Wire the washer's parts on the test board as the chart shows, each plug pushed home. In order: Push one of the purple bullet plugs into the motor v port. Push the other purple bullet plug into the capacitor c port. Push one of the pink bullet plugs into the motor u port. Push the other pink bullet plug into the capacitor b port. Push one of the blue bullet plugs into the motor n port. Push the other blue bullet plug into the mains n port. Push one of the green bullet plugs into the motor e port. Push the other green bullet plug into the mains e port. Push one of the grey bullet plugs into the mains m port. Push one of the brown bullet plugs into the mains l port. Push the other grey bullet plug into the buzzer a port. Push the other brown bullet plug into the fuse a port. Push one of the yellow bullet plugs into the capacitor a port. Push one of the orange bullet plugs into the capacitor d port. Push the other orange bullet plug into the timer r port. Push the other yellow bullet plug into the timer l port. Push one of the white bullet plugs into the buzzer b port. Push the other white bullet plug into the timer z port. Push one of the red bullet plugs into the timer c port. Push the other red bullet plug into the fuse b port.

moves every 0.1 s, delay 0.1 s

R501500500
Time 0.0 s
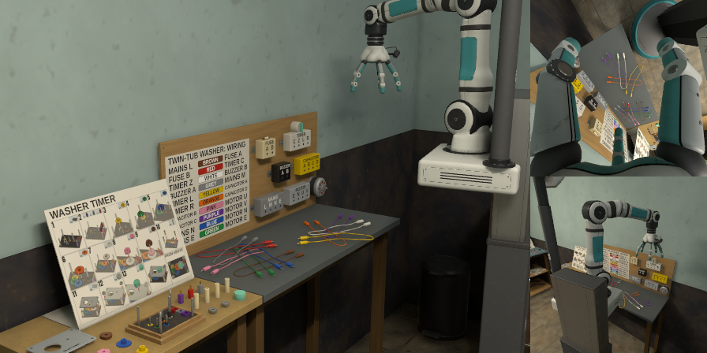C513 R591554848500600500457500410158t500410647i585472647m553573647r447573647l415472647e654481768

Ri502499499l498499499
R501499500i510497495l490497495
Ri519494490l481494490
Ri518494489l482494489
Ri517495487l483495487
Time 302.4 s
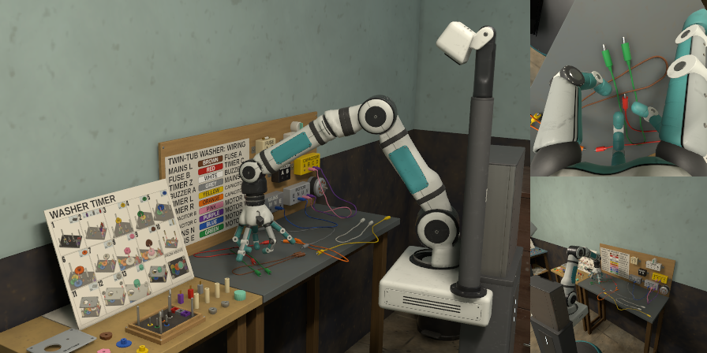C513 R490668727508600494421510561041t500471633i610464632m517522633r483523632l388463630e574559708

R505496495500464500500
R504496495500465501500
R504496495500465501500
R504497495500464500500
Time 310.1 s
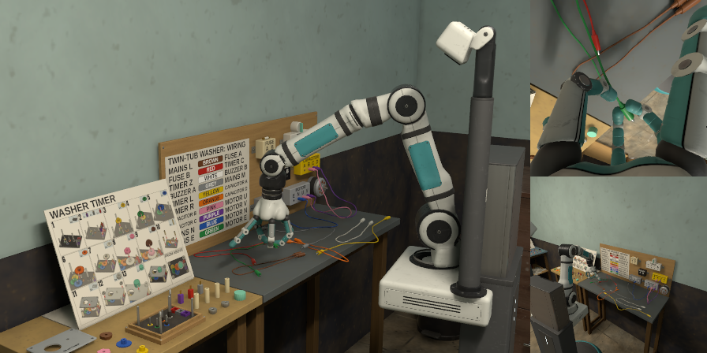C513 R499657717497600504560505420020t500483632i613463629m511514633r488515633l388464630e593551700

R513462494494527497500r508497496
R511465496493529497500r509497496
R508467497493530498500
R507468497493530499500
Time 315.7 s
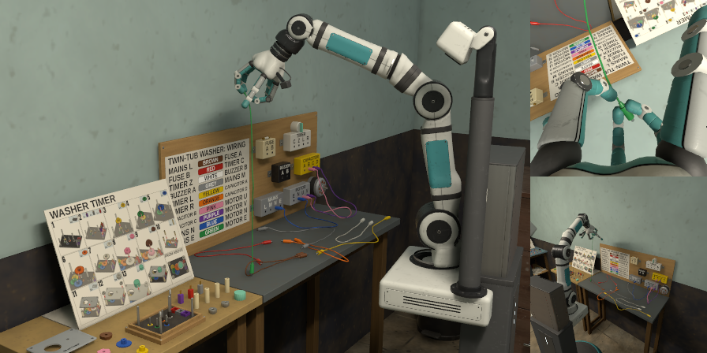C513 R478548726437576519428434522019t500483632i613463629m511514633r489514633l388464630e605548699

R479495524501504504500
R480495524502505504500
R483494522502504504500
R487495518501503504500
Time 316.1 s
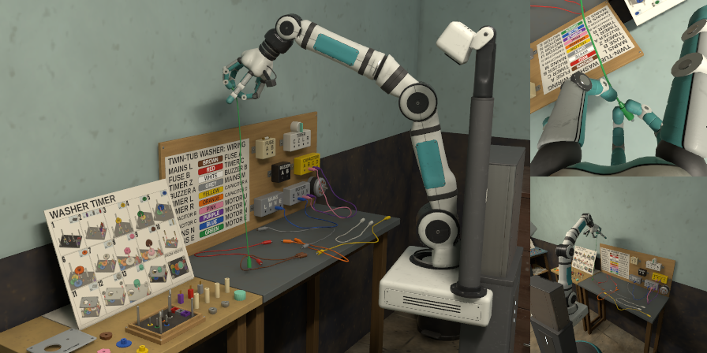C513 R470546735435572523432431525019t500483632i613463629m511514633r489514633l388464630e598550701

R492496515501502503500
R497497509m482500492r518497491
hold
hold
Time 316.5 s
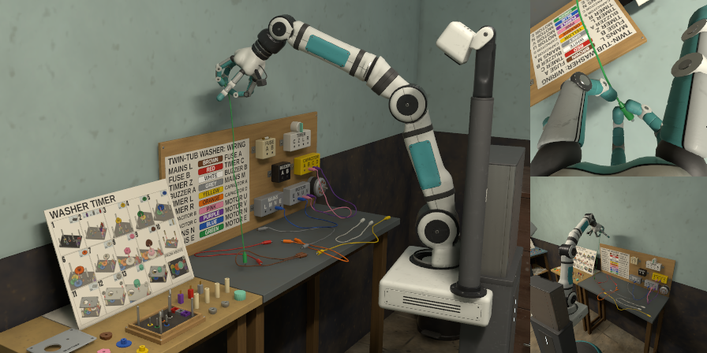C513 R465545741433570526435428526019t500483632i613463629m511514633r489514633l388464630e593551703

Rm482500491r518497490
hold
hold
hold
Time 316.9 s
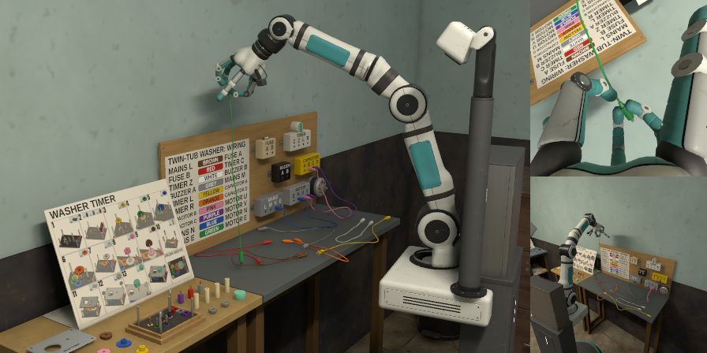C513 R465545741433569526435428525019t500483632i613463629m511514633r489514633l388464630e593551702

R503499500
hold
hold
Rr519497490
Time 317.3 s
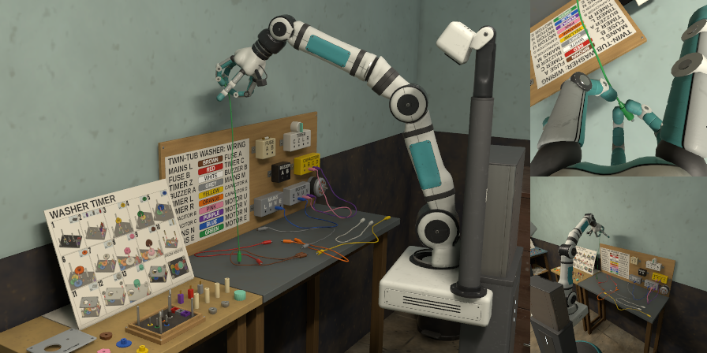C513 R465545741433569526435428525019t500483632i613463629m511514633r489514633l388464630e593551702

hold
hold
Rm481500490
Rr519497489
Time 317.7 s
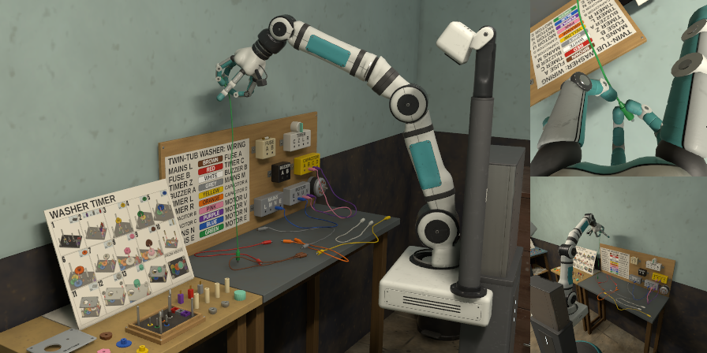C513 R465545741433569526435428525019t500483632i613463629m511514633r489514633l388464630e593551702

hold
hold
hold
hold
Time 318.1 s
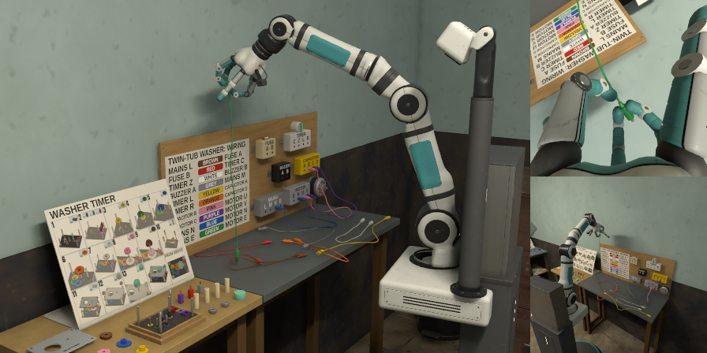C513 R465545741433569526435428525019t500483632i613463629m511514633r489514633l388464630e593551702

hold
Rm480499490
hold
hold
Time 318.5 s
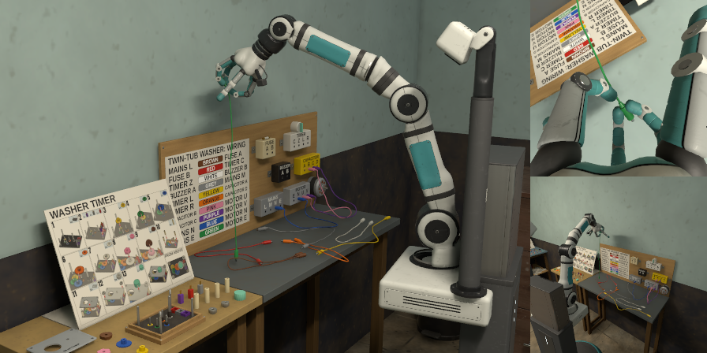C513 R465545741433569526435428525019t500483632i613463629m511514633r489514633l388464630e593551702

Rr520497489
hold
hold
hold
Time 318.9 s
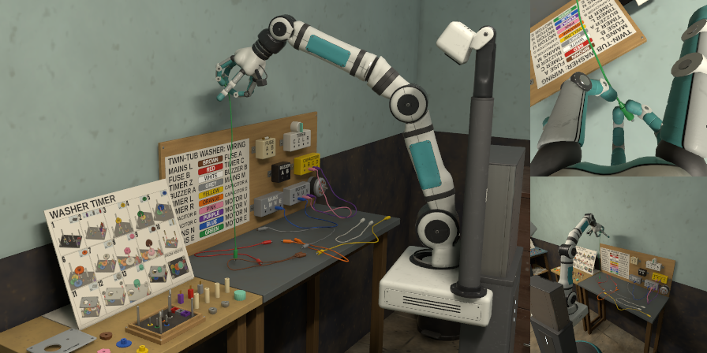C513 R465545741433569526435428525019t500483632i613463629m511514633r489514633l388464630e593551702

hold
hold
Rm479499490
hold
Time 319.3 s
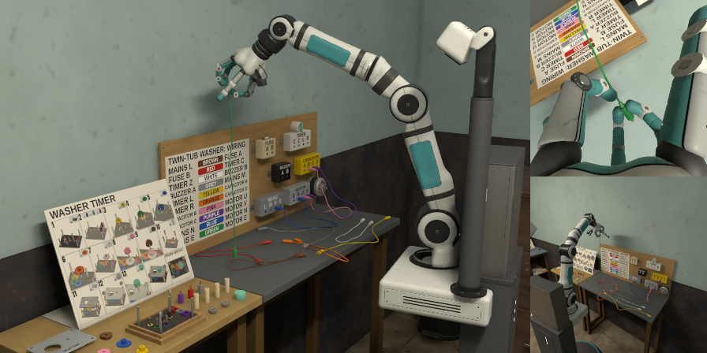C513 R465545741433569526435428525019t500483632i613463629m511514633r489514633l388464630e593551702

hold
hold
hold
Rm479499489
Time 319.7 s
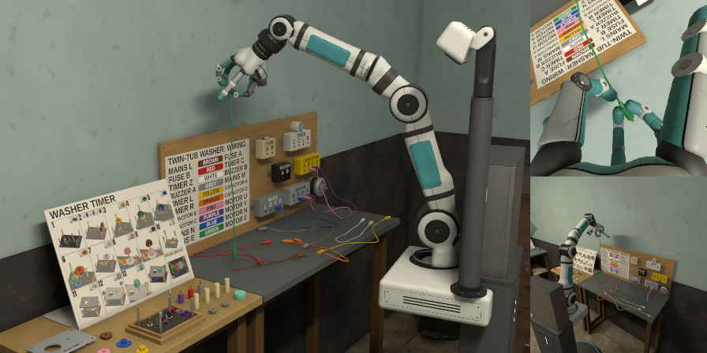C513 R465545741433569526435428525019t500483632i613463629m511514633r489514633l388464630e593551702

hold
hold
Rm479498489r521497488
hold
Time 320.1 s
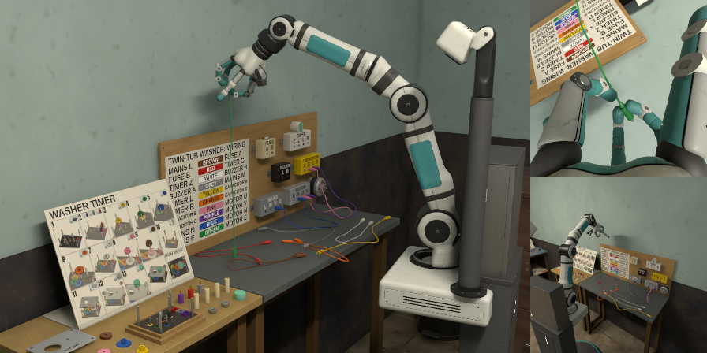C513 R465545741433569526435428525019t500483632i613463629m511514633r489514633l388464630e593551702

hold
hold
Rm478498489
hold
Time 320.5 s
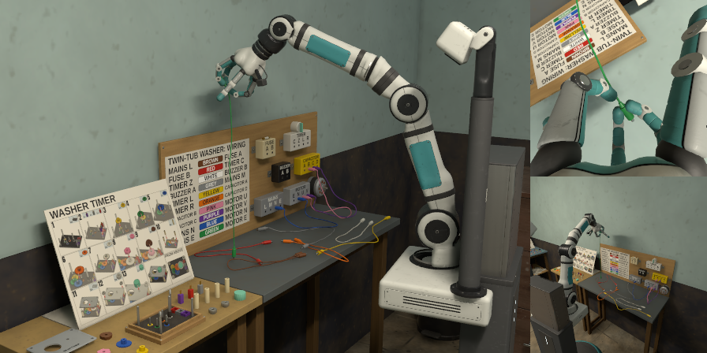C513 R465545741433569526435428525019t500483632i613463629m511514633r489514633l388464630e593551702

hold
hold
hold
Rm478498488
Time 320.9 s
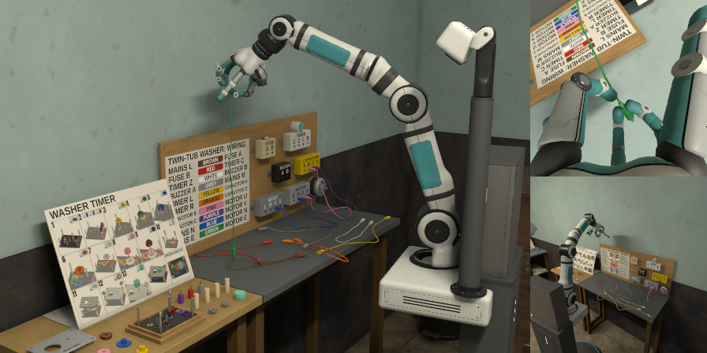C513 R465545741433569526435428525019t500483632i613463629m511514633r489514633l388464630e593551702

hold
Rr522497488
R504497504500501500500
R512493513500502501500
R522489524500504501500
R532488534500505501500
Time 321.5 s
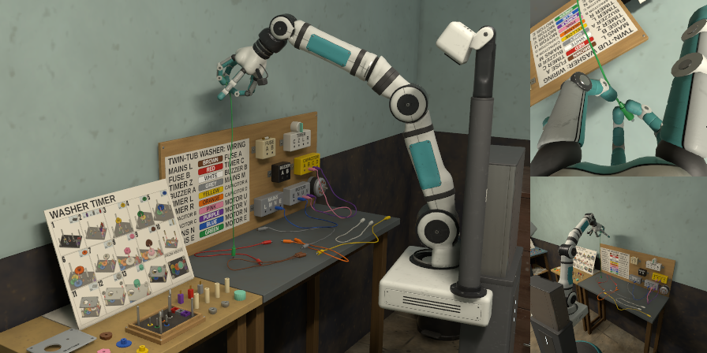C513 R467544743433569527436428526019t500483632i613463629m511514633r489514633l388464630e594551703

R537490540500505501500
R542492544500506501500
R545495544501506500500
R546499543501506499500r522497487
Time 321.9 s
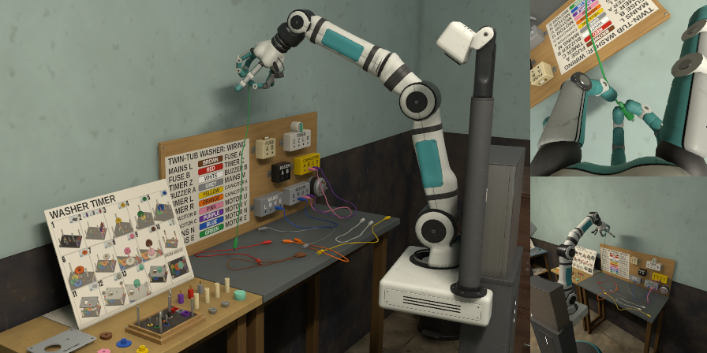C513 R482540760434568532440427531019t500483632i613463629m511514633r489514633l388464630e602549703

R546502542500506499500
R547505542500506500500m477498487
R547507542500505499500
R547510541499504499500
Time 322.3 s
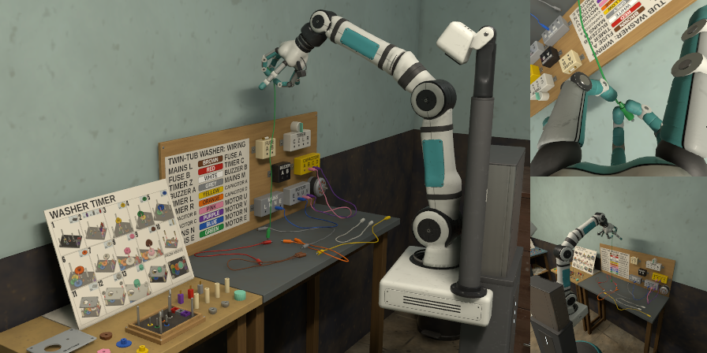C513 R504541781438568539442427536019t500483632i613463629m511514633r489514633l388464630e612548700

R545514541499504499500r523497487
R544517542500503498500
R542518543499502497500
R540520544
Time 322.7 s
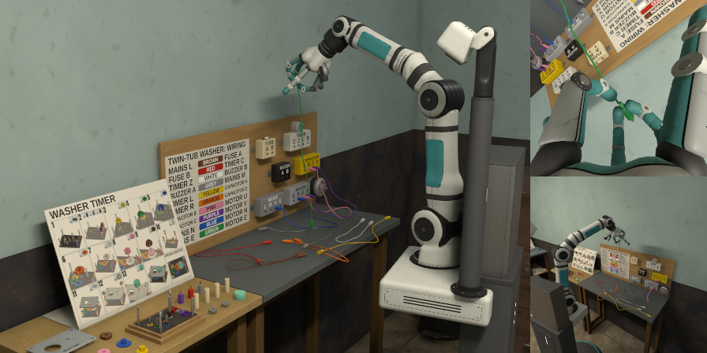C513 R521547797440569540443428539019t500483632i613463629m511514633r489514633l388464630e614548700

R537522545499501498500
R536524545498501497500
R536525545498501496500
R535527544498500496500
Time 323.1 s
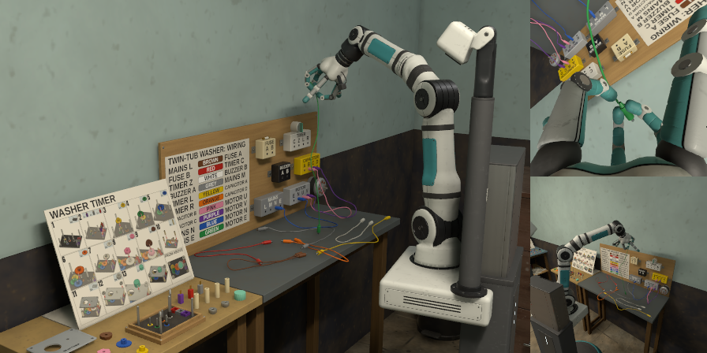C513 R537557817443573539441431542019t500483632i613463629m511514633r489514633l388464630e612548706

R533530541498500496500
R530535537498501496500
R525540531498501496500m477497486
R517544521498500496500r523497486
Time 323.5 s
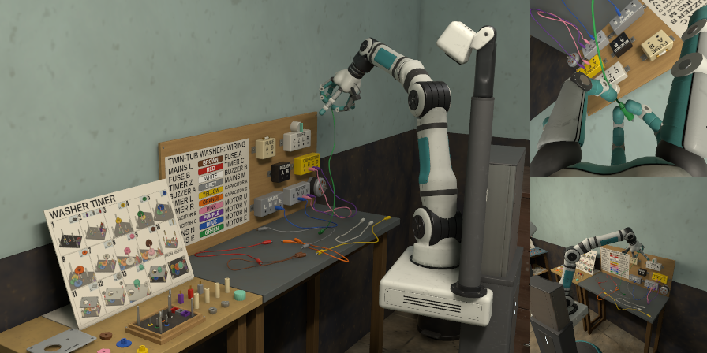C513 R552570835447577536437436544019t500483632i613463629m511514633r489514633l388464630e610551718

R509548511498500497500
R501553502498501497500
R494558496499501497500
R488559493499500498500
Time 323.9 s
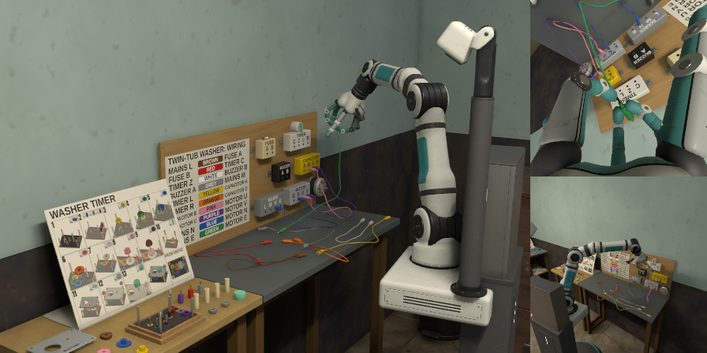C513 R556592841451581533434441547019t500483632i613463629m511514633r489514633l388464630e610552722

R484558492499500498500m476497486r524497486
R480557495
R477556498
R473554502
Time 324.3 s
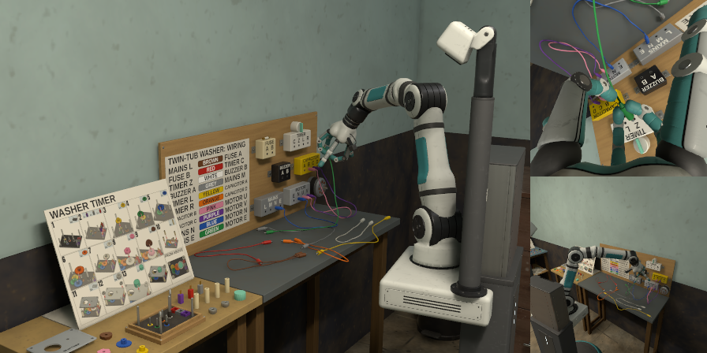C513 R548621839454582532433443547019t500483632i613463629m511514633r489514633l388464630e607553724

R470551507
R467545512
R467538516500500500500
R470527517
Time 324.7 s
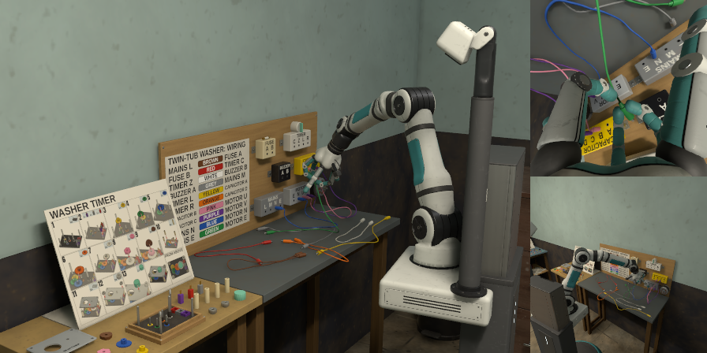C513 R536641842454583532432444548019t500483632i613463629m511514633r489514633l388464630e602557732

R475517515500500500500
R483507511
R489501507
R493498505
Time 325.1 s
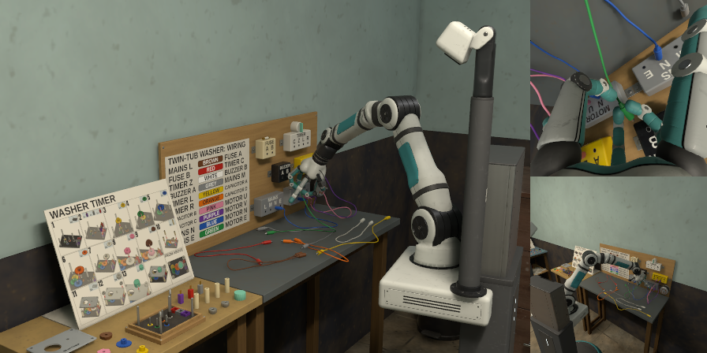C513 R525650848454583532432444548019t500483632i613463629m511514633r489514633l388464630e595563742

R495497504
R497497502t500501501
R499496500
R502494499501500501500
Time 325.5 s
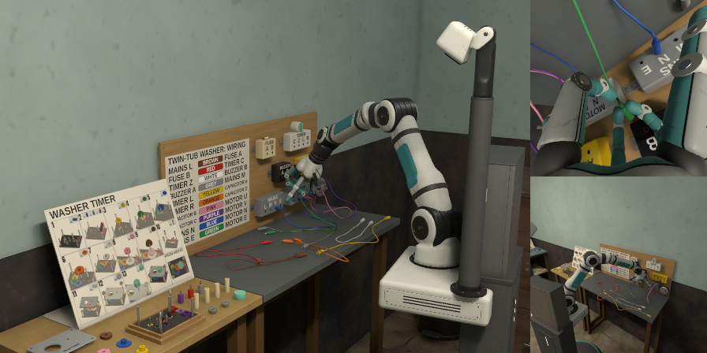C513 R522650850454583532432444548019t500483633i613463629m511514633r489514633l388464630e593565744

R503492498r525497486
R504490498501500502500
R504489499t500499500
R503488499502500502500m475498485
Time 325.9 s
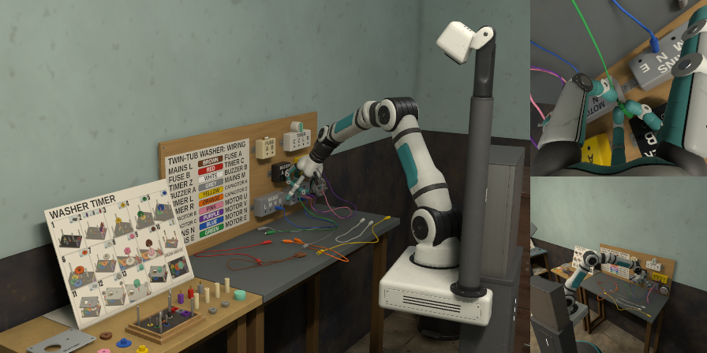C513 R523648850453582532433443547018t500484633i613463629m511514633r490514633l388464630e594564742

R503489498
R505491497t500498501r525497485
R508496495501500500500t500497502
R515503494503500498500r525497484
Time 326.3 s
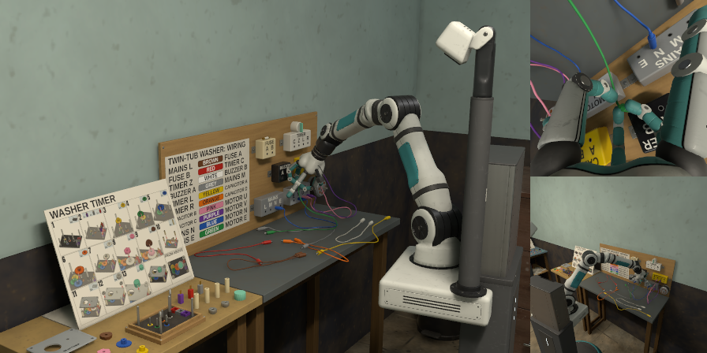C513 R524645849452581533433442547018t500484632i613463629m511513633r489514634l388464630e596562740

R519513494504500494500
R517527500506501490500
R513534506507501487500r524496483
R509536510505501488500
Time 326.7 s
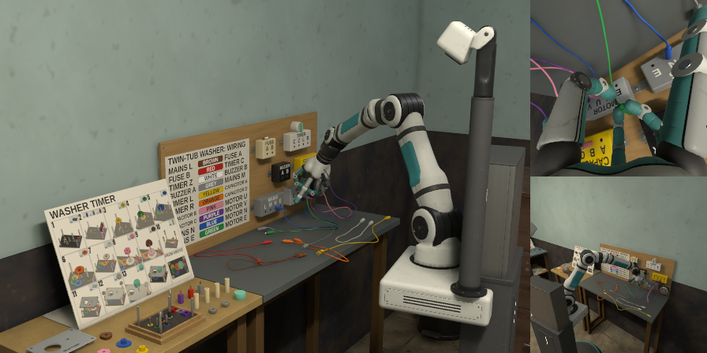C513 R532653849462583540428446543019t500482633i613463629m510514633r490514633l388464630e596562740

R506533511503501490500t500501500
R501526511501501493500m475499485
R498518509499501496500
R498509505r525496484
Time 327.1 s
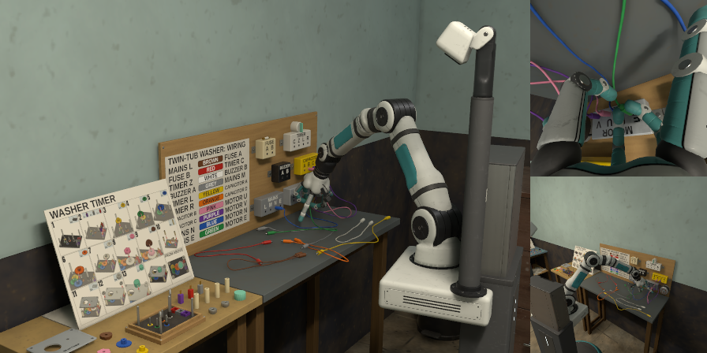C513 R533665854472586543422454542019t500482633i613463629m510513632r489514633l388464630e592566745

Rt500501500
hold
hold
Rt500500499
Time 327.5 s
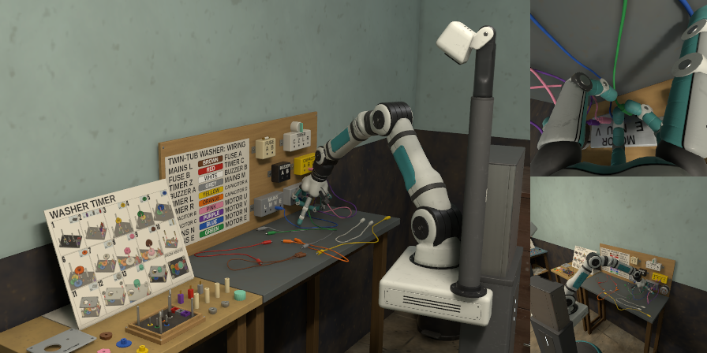C513 R533667855474587542421455543019t500483633i613463629m510514632r489514633l388464630e591568747

hold
R500499498m475500485
hold
Rt500501500
R500499499
hold
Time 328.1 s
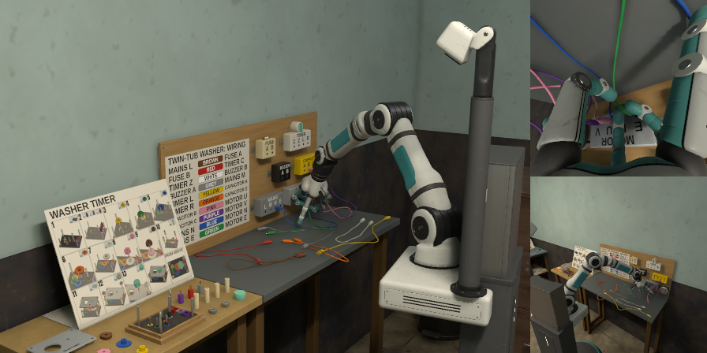C513 R533667855474587542421455543019t500483633i613463629m511514632r490514633l388464630e591568747

hold
R497498502500501500500
R494497504
R492498504m474500486
R493498504
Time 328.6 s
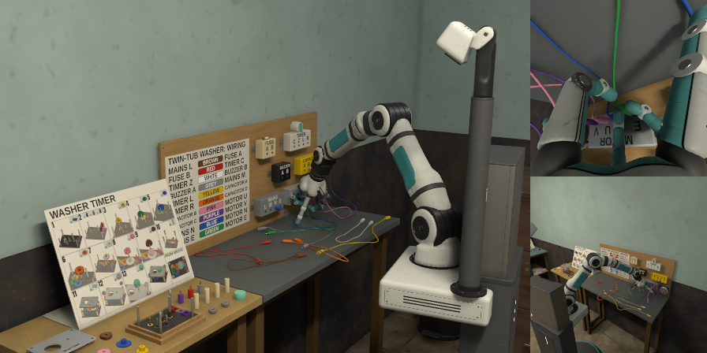C513 R531667856474587542421456543019t500483633i613463629m511514632r490515633l388464630e590569748

R495497503502499503500r525495483
R495496502503498507500t500501499
R495496502504497510500r525496484
R494496503505497511500
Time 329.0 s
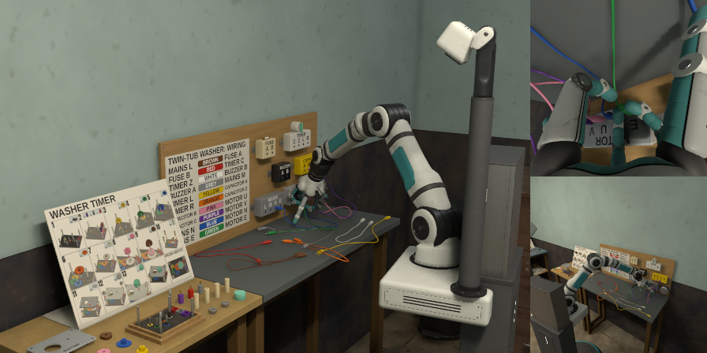C513 R528667857468584544424450541016t500484632i613463629m511512631r490513631l388464630e590569748

R496495502504499508500r525498485
Rm473503488
Rt500499501m473504489r526500487
Rm473505489r526501487
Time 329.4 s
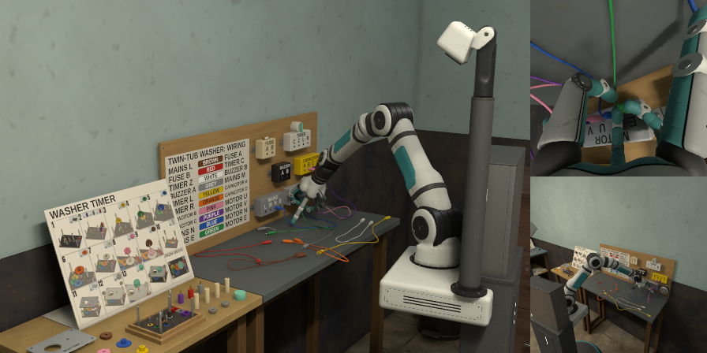C513 R528667858461580546428442538015t500484631i613463629m511511630r490511630l388464630e591569748

hold
Rt500499502m473506490r526502488
Rm474506490r526503488
R498495502m474507491r526504488
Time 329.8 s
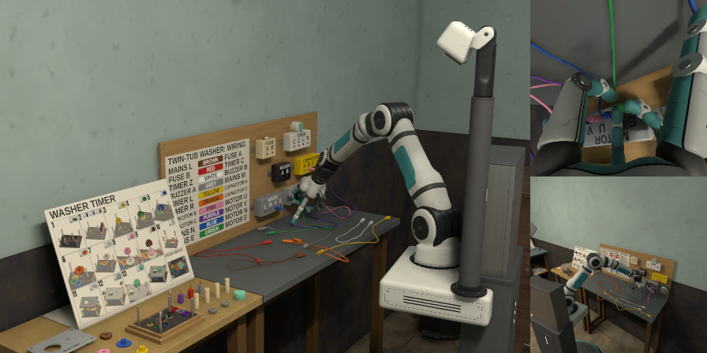C513 R528667858461580546428442538015t500483632i613463629m511511631r490511631l388464630e591569748

R498495503501499501500t500499501
R496496503503499505500r527505488
R494496504504498509500m474508491
R494496504505498510500r526506489
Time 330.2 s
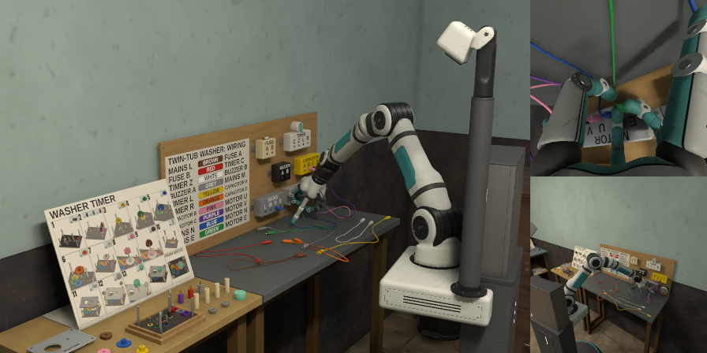C513 R527667858458578546429440537015t500483633i613463629m511510631r490510631l388464630e592569748

R493495505505498510500m474509492r526507490
R493495505503499507500m475510493
R493495506m475511494r525509492
R493496505m476512496r524511493
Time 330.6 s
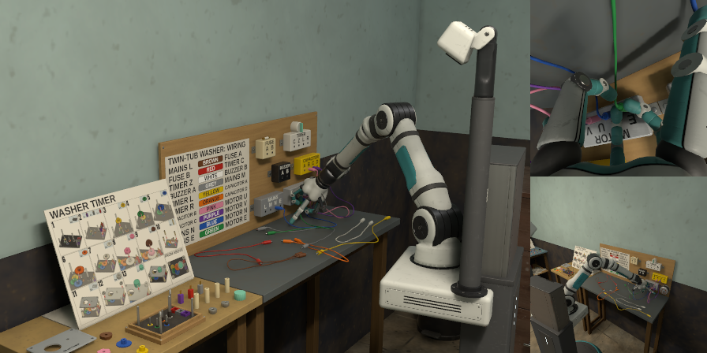C513 R526667859448570549436430532014t500482633i613463629m511508629r490508629l388464630e593569749

R493496505t500501500m476513497r524512494
R493497505m477514498r523513495
Rm477515499r523514496
R493497504m477516500r522515497
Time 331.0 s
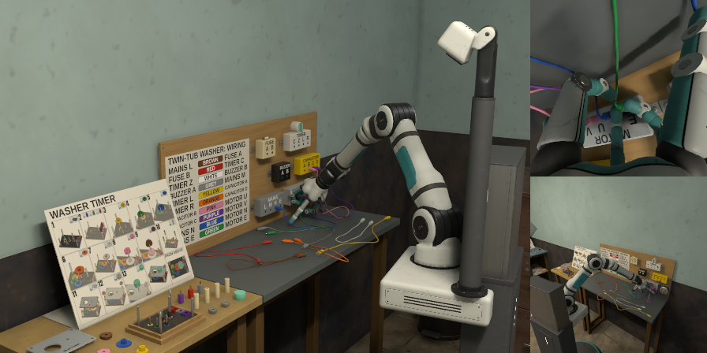C513 R526667859447569549437429532013t500483633i613463629m512507629r490507629l388464630e593569750

R493497504501500500500m478517501r522516498
Rm478518501r522517498
Rt500501499m478518501r521518498
Rm479519501r521519499
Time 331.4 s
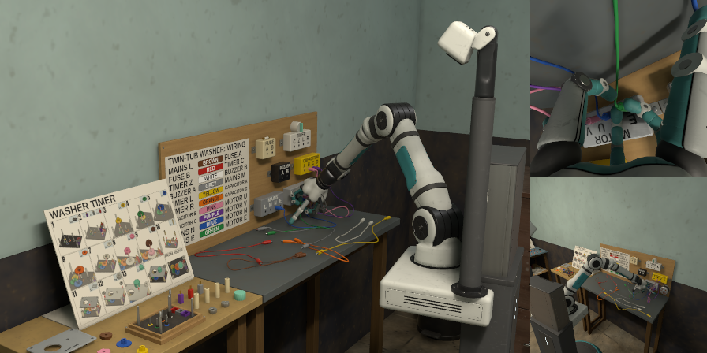C513 R526667859447569549437429531013t500483633i613463629m512508629r490508629l388464630e593569750

R494497503501500501500m479520502r521519499
R496497502502500503500m479520502r521518499
R496497501504499505500m479520502r521518499
R495496501505498506500m479520501
